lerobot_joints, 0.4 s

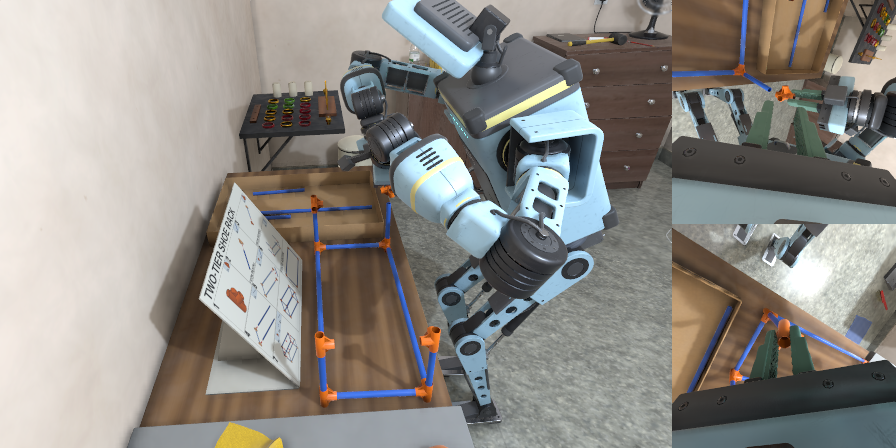R joints 129 20 -92 113 -65 74 42, 349 17 220, -26 23 -94, -69 64 35, 15. L joints 111 67 -63 126 -58 69 -120, 392 164 313, 1 -71 -71, 0 -71 71, 26. Torso joints 391. Base. Camera 502 1056 770, -1 -83 -55, -100 3 -3
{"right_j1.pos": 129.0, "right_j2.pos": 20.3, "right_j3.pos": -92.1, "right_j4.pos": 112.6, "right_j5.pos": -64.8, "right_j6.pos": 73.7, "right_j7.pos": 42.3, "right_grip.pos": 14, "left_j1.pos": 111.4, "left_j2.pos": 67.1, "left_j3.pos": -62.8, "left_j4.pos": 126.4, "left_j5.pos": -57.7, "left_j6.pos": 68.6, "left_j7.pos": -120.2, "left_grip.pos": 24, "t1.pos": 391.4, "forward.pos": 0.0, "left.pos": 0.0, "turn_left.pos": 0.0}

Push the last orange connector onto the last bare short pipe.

{"right_j1.pos": 128.1, "right_j2.pos": 17.2, "right_j3.pos": -92.4, "right_j4.pos": 108.0, "right_j5.pos": -65.2, "right_j6.pos": 74.1, "right_j7.pos": 40.7, "right_grip.pos": 0, "left_j1.pos": 111.4, "left_j2.pos": 67.1, "left_j3.pos": -62.8, "left_j4.pos": 126.4, "left_j5.pos": -57.7, "left_j6.pos": 68.6, "left_j7.pos": -120.2, "left_grip.pos": 24, "t1.pos": 391.4, "forward.pos": 0.1, "left.pos": -0.1, "turn_left.pos": 0.0}
